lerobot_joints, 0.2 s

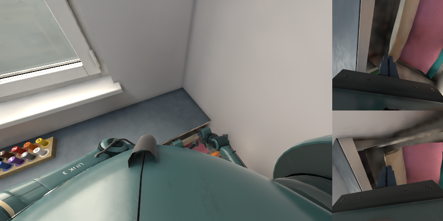R joints -14 15 -5 94 16 -39 78, 413 -269 714, 63 9 -77, -74 -25 -63, 2. L joints 42 -14 -116 61 11 -77 36, 361 -103 713, 63 9 -77, -74 -25 -63, 2. Torso joints 477. Base. Head -8 52. Camera 103 -11 1398, 61 -9 -79, -14 -99 0
{"right_j1.pos": -14.5, "right_j2.pos": 15.5, "right_j3.pos": -4.7, "right_j4.pos": 93.5, "right_j5.pos": 16.5, "right_j6.pos": -38.6, "right_j7.pos": 78.0, "right_grip.pos": 2, "left_j1.pos": 42.0, "left_j2.pos": -13.6, "left_j3.pos": -115.7, "left_j4.pos": 61.1, "left_j5.pos": 11.1, "left_j6.pos": -77.0, "left_j7.pos": 36.4, "left_grip.pos": 2, "t1.pos": 476.9, "forward.pos": 0.0, "left.pos": 0.0, "turn_left.pos": 0.0, "pan.pos": -8.1, "tilt.pos": 52.1}

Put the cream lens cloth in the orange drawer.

{"right_j1.pos": -13.3, "right_j2.pos": 14.8, "right_j3.pos": -4.7, "right_j4.pos": 93.1, "right_j5.pos": 13.9, "right_j6.pos": -45.3, "right_j7.pos": 78.9, "right_grip.pos": 4, "left_j1.pos": 41.5, "left_j2.pos": -12.7, "left_j3.pos": -113.3, "left_j4.pos": 61.2, "left_j5.pos": 14.8, "left_j6.pos": -73.6, "left_j7.pos": 33.7, "left_grip.pos": 5, "t1.pos": 476.9, "forward.pos": 0.0, "left.pos": 0.0, "turn_left.pos": 0.0, "pan.pos": -8.1, "tilt.pos": 52.1}
